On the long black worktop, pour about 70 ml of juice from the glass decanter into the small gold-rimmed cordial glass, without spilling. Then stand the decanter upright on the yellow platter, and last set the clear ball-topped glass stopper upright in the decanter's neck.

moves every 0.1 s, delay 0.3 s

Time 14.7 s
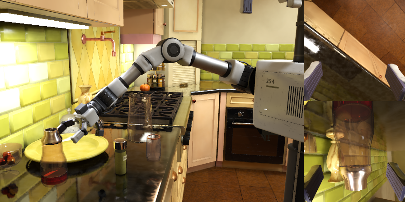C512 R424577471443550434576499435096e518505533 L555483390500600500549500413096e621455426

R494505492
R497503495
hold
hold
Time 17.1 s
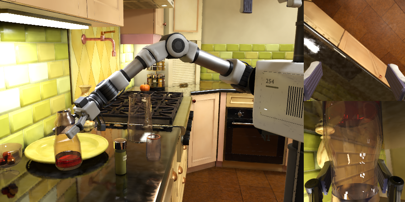C512 R431568463447551433575492435065e521500527 L555483390500600500549500413096e621455426

R553484502488499486500
R554488505487499485500
R554491507487498485500
R552496510487498484500
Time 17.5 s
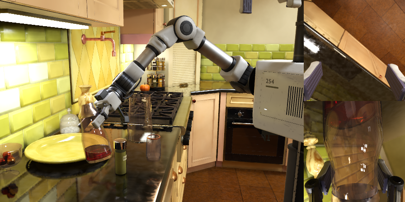C512 R452561463458550425572468438065e529484531 L555483390500600500549500413096e621455426

R550499513487499484500
R549503516487499485500
R549506518487499485500
R547510520487499485500
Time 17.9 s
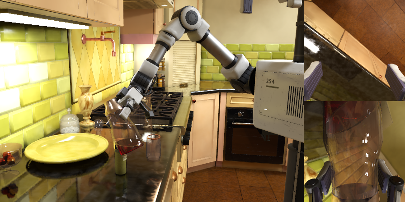C512 R474559466469544416562442447065e534475537 L555483390500600500549500413096e621455426

R545514522486499485500
R544516523486500485500
R543516524487500486500
R541516523488500487500
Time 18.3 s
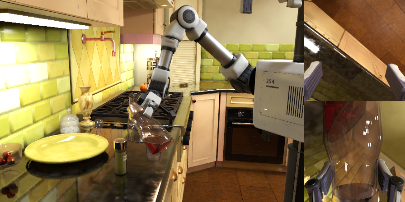C512 R493563474477533409549422460065e533474546 L555483390500600500549500413096e621455426

R538515522488501488500
R531515521490502490500
R523515520492502491500
R511514519494502492500
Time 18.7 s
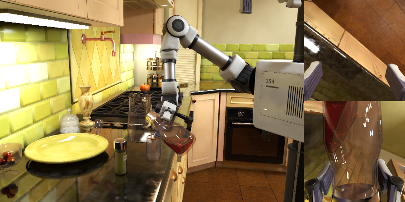C512 R510570483481521404533409474065e525482558 L555483390500600500549500413096e620455426

R502514517495502493500
R497511513496502495500
R495507509497502496500
hold
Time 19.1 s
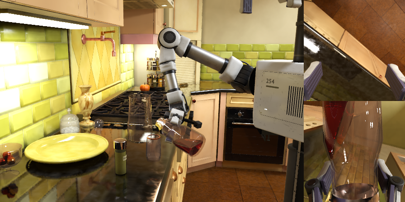C512 R517577491480514403522404482065e519494568 L555483390500600500549500413096e620455426

R501499501
hold
hold
R502497500498500499500
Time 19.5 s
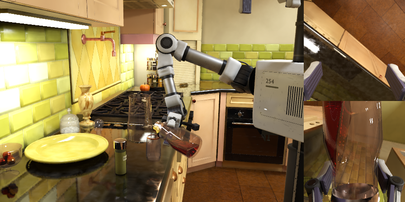C512 R515580495479512403518403484065e517500573 L555483390500600500549500413096e620455426

hold
hold
R500497501497500497500
R498496503495499495500
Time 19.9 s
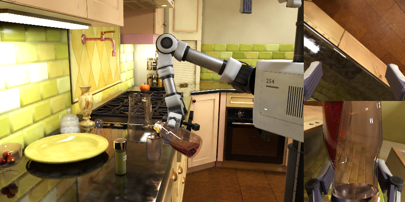C512 R515580495479511403518403485065e517500573 L555483390500600500549500413096e620455426

R496495504494499493500
R495495505493500492500
R496495505493501491500
R497495504492500491500
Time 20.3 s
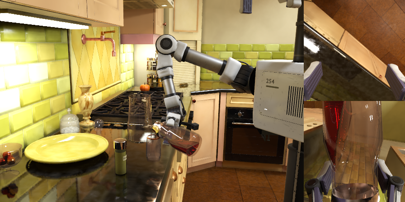C512 R514580495480508402514402489065e517501574 L555483390500600500549500413096e620455426

R498494503492500492500
R498494502493500492500
R500494501494500493500
R501495501494500494500
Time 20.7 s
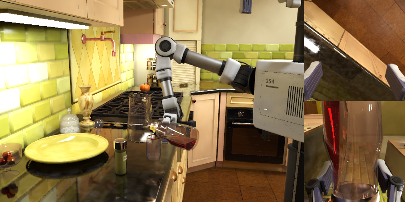C512 R512579497481501402502400499065e516504577 L555483390500600500549500413096e620455426

R501496501495500495500
R500496501496500495500
hold
hold
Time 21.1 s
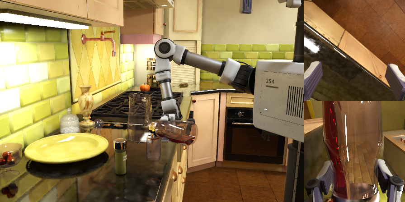C512 R511577498481495402493400507065e516506577 L555483390500600500549500413096e620455426

R502497500499500499500
hold
hold
hold
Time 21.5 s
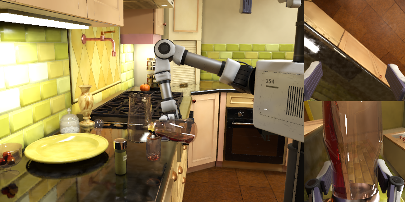C512 R511577498481493402490401509065e515506577 L555483390500600500549500413096e620455426

hold
hold
hold
hold
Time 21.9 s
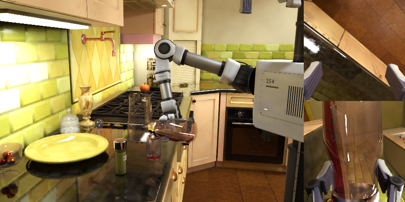C512 R511577498481493402490401509065e515506577 L555483390500600500549500413096e620455426

hold
hold
hold
hold
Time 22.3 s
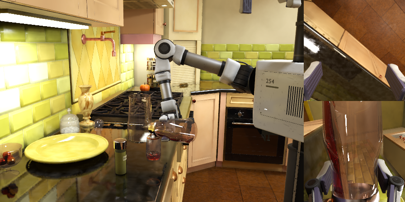C512 R511577498481493402490401509065e515506577 L555483390500600500549500413096e620455426

hold
hold
hold
hold
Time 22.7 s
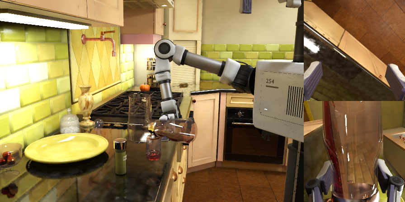C512 R511577498481493402490401509065e515506577 L555483390500600500549500413096e620455426

hold
hold
hold
hold
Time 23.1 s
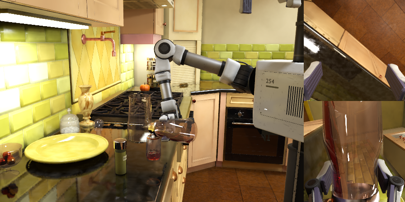C512 R511577498481493402490401509065e515506577 L555483390500600500549500413096e620455426

hold
hold
hold
hold
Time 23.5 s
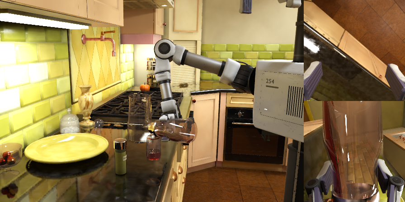C512 R511577498481493402490401509065e515506577 L555483390500600500549500413096e620455426

hold
hold
hold
R502498499
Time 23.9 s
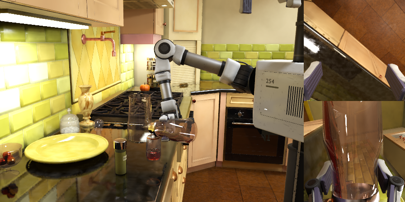C512 R511577498481493402490401509065e515506577 L555483390500600500549500413096e620455426

R503499499502500503500
R504501498505500507500
R506502497508500510500
R507503495510500511500
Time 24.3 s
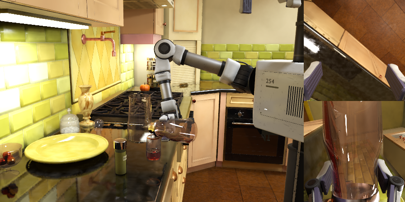C512 R511577498481494402490401508065e515506577 L555483390500600500549500413096e620455426

R509502494510500511500
R509500494508500509500
R508500495505500506500
R506499496504500505500
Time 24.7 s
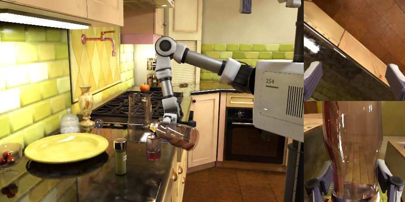C512 R512579496481504402507400494065e516503577 L555483390500600500549500413096e620455426

R505498498
hold
R502498500
hold
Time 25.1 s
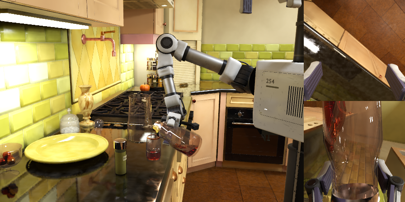C512 R515580494480511403517403485065e517500574 L555483390500600500549500413096e620455426

hold
hold
hold
hold
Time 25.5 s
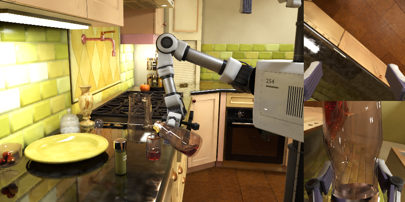C512 R515580494480511403517403485065e517500573 L555483390500600500549500413096e620455426

hold
hold
hold
R505493498500499500500
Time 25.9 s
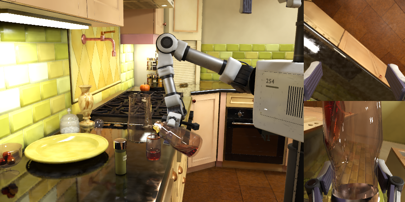C512 R515580494480511403517403485065e517500573 L555483390500600500549500413096e620455426

R508486495501498502500
R508478492502497504500
R504471492504497506500
R490467497506498508500
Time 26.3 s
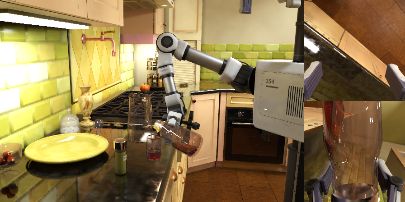C512 R516578494481512403518403484065e517499573 L555483390500600500549500413096e620455426

R476466504508499510500
R465467510509499511500
R462469512509500512500
R460470512509501514500
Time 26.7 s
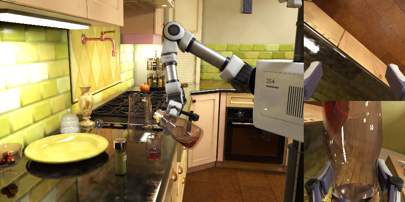C512 R514567491483519403530407477065e524488576 L555483389500600500549500413096e620455426

R461471511509501514500
R461472511509501514500
R461474511510501515500
R460478512510501515500
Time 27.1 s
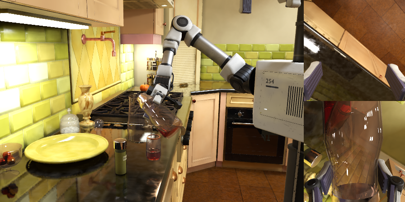C512 R497556496479530407548420464065e535479590 L555483390500600500549500413096e620455426

R458481512509501515500
R456486513509500515500
R456491513509500515500
R455496513509500515500
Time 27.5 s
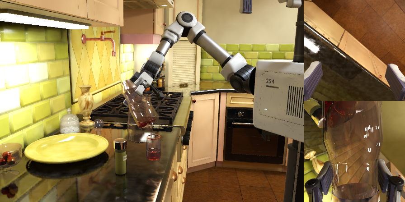C512 R479546501471538412563439452065e539475592 L555483390500600500549500413096e620455426

R455501513509499515500
R455507513510498515500
R456511513510498514500
R457516512509499513500
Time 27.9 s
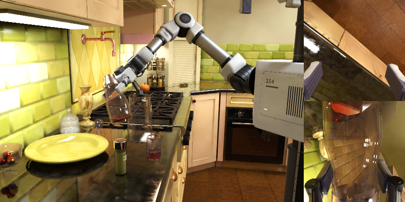C512 R459544507462543418575462446065e537476588 L555483390500600500549500413096e620455426

R458519512509499513500
R459521512508498511500
R460522512507498509500
R461524511504498505500
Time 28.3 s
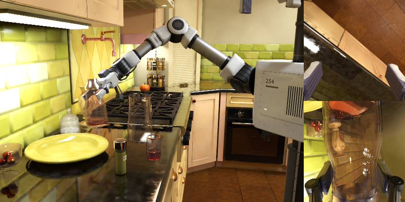C512 R440549513455545423582486444065e529482581 L555483390500600500549500413096e621455426

R463525510
R471529508501499500500
R479533506501498500500
R490532503
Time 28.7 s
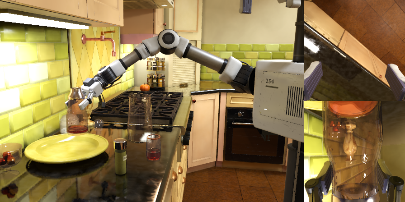C512 R421559518453547425584499446065e519496572 L555483390500600500549500413096e621455426

R498527500
R503520499501500499500
R505514499
R505510499
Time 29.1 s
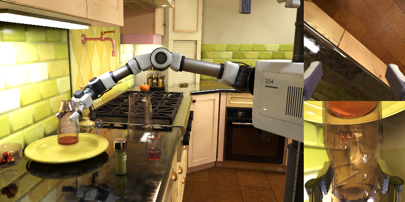C512 R412573521454547425585499448065e511515565 L554483390500600500549500413096e621455426

R504508499
R503504499501499500500
R503501500
hold
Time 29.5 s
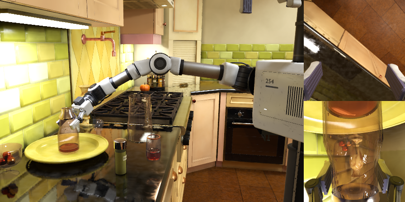C512 R412579521455548425585499448065e510520564 L555483390500600500549500413096e621455426

hold
hold
hold
hold
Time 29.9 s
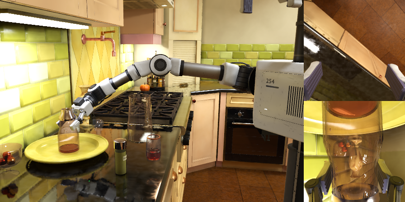C512 R412580520455549425586499449065e510522564 L555483390500600500549500413096e621455426

hold
hold
hold
hold
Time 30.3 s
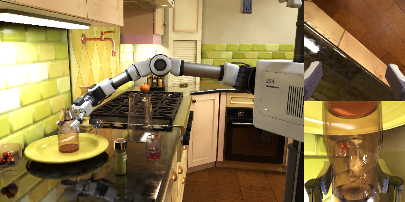C512 R412580520455549425586499449065e510522563 L555483390500600500549500413096e621455426

hold
hold
hold
hold
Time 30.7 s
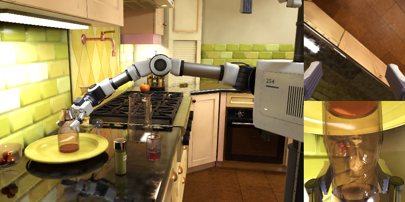C512 R412580520455549425586499449065e510522564 L555483390500600500549500413096e620455426

hold
hold
hold
hold
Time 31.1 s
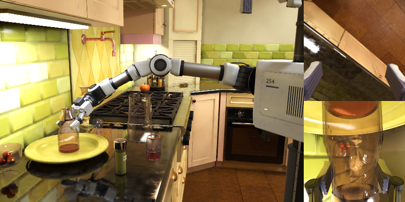C512 R412580520455549425586499449065e510522564 L555483390500600500549500413096e620455426

hold
hold
hold
hold
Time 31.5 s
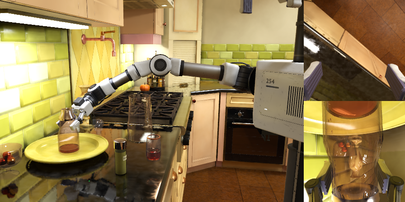C512 R412580520455549425586499449065e510522564 L555483390500600500549500413096e620455426

hold
hold
hold
hold
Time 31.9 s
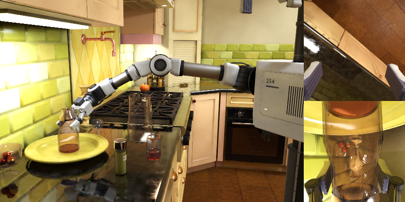C512 R412580520455549425586499449065e510522564 L555483390500600500549500413096e620455426

hold
hold
hold
hold
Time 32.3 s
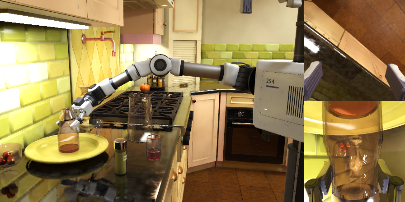C512 R412580520455549425586499449065e510522564 L555483390500600500549500413096e620455426

hold
hold
hold
hold
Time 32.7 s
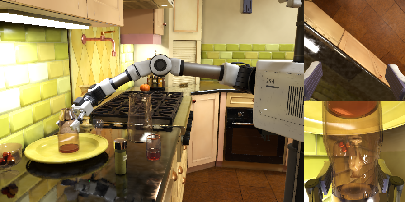C512 R412580520455549425586499449065e510522563 L555483390500600500549500413096e620455426

hold
hold
hold
hold
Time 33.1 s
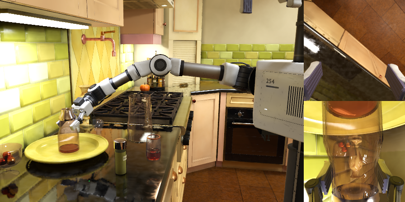C512 R412580520455549425586499449065e510522563 L555483390500600500549500413096e620455426

hold
hold
hold
hold
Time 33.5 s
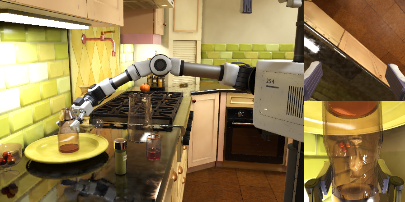C512 R412580520455549425586499449065e510522564 L555483390500600500549500413096e620455426

hold
hold
hold
hold
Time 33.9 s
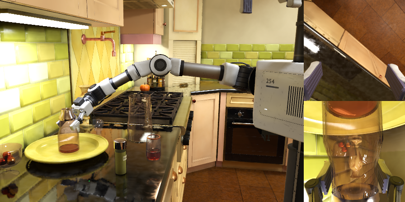C512 R412580520455549425586499449065e510522563 L555483390500600500549500413096e620455426

hold
hold
hold
hold
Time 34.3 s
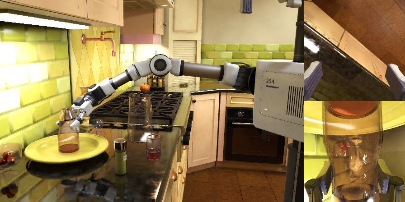C512 R412580520455549425586499449065e510522564 L555483390500600500549500413096e620455426

hold
hold
hold
hold
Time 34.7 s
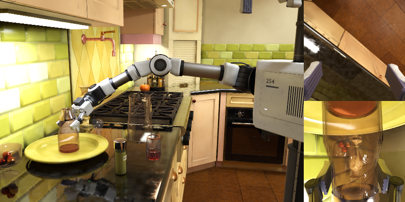C512 R412580520455549425586499449065e510522563 L555483390500600500549500413096e620455426

hold
hold
hold
hold
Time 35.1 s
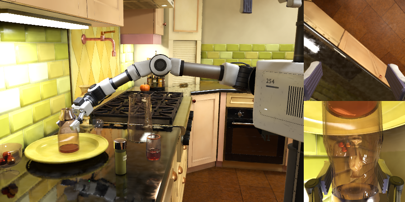C512 R412580520455549425586499449065e510522563 L555483390500600500549500413096e620455426

hold
hold
hold
hold
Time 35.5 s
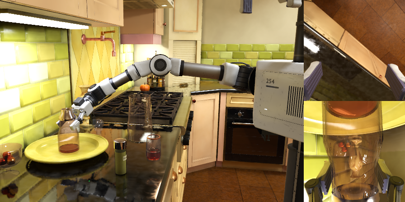C512 R412580520455549425586499449065e510522564 L555483390500600500549500413096e620455426

hold
hold
hold
hold
